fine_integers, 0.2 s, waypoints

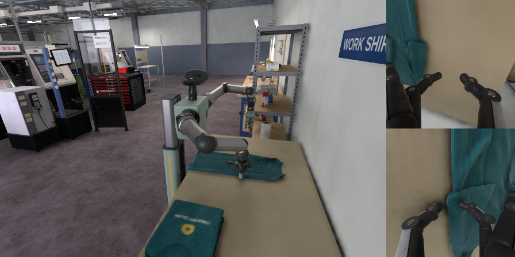R 422 -177 27, -2 42 -91, -6 90 42, 28, tips 0 -24 145, 23 103 129, 0 22 147, -23 102 129. L 448 325 175, -1 -26 -96, 2 96 -26, 35, tips 0 27 145, 23 -103 129, 0 -25 147, -23 -100 131. Base. Camera 469 -1366 822, -27 89 -36, 96 28 -3
42223,-17708,2717,978,-30603,-6770,2849,0,-2374,14477,2303,10255,12912,0,2245,14660,-2303,10245,12924,44811,32497,17516,-411,-31056,4163,3513,0,2750,14520,2303,-10258,12925,0,-2533,14676,-2303,-10017,13136,0,0,0

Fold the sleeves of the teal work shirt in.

42258,-17745,2642,837,-30616,-6767,2952,0,-2452,14504,2303,10303,12909,0,2286,14686,-2303,10218,12914,44808,32493,17516,-411,-31058,4165,3483,0,2738,14461,2303,-10230,12850,0,-2470,14613,-2303,-10398,12754,13,-1,0
